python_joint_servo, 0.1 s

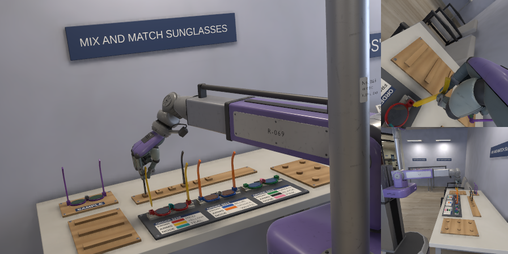R joints -15 92 146 35 -76 -82, 669 277 136, 15 1 -99, -2 100 1, 0, tips 16 46 120, 16 60 122, 6 34 72, -8 29 64, -17 31 57. Torso joints 699. Base. Camera -443 560 534, 91 -36 -22, -39 -92 -10
arm.servo_j([-0.263, 1.612, 0.146, 0.613, -1.334, -1.438])
arm.gripper.move(0.000)
arm.move_thumb(0.016, 0.046, 0.120)
arm.move_index(0.016, 0.060, 0.122)
arm.move_middle(0.006, 0.034, 0.072)
arm.move_ring(-0.008, 0.029, 0.064)
arm.move_little(-0.017, 0.031, 0.057)
torso.move(0.699)
base.move(0.000, 0.000, 0.000)

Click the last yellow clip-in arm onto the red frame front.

arm.servo_j([-0.266, 1.604, 0.144, 0.616, -1.329, -1.439])
arm.move_thumb(0.019, 0.067, 0.108)
arm.move_index(0.020, 0.037, 0.113)
arm.move_middle(0.007, 0.033, 0.071)
arm.move_ring(-0.008, 0.029, 0.063)
